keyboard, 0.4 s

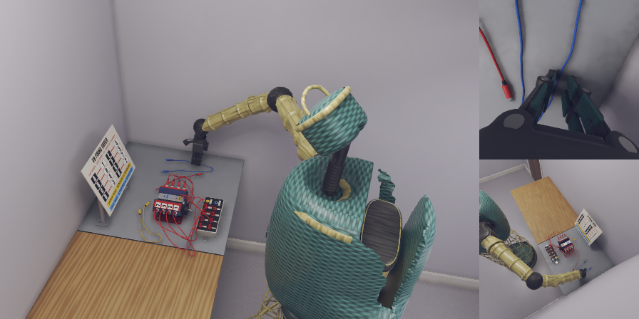R -112 1511 1754, -10 99 1, 13 0 99, 22. Base. Camera 1534, 5 65 76, 100 -8 0

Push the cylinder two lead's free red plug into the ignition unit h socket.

> d3 r14 s34 i1 q10 l2 z22
